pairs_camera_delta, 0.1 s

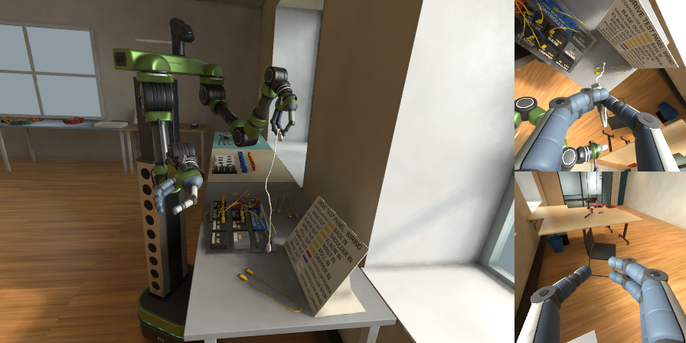R -229 92 667, -22 61 -76, -97 -19 13, 24, tips 0 -21 145, 12 20 146, -12 20 147. L 98 -157 1036, -13 98 11, 72 17 -67, 0, tips 0 10 144, 12 2 140, -12 -14 146. Base. Camera 738, 5 -95 -32

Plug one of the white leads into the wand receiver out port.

R: position x=-1 y=+0 z=-1 | L: position x=-1 y=+0 z=-1 thumb thumb_x=+0 thumb_y=-17 thumb_z=-8 index index_x=+0 index_y=+4 index_z=-3 middle middle_x=+0 middle_y=+30 middle_z=-17 | base forward=+0 left=+0 turn_left=+0.0
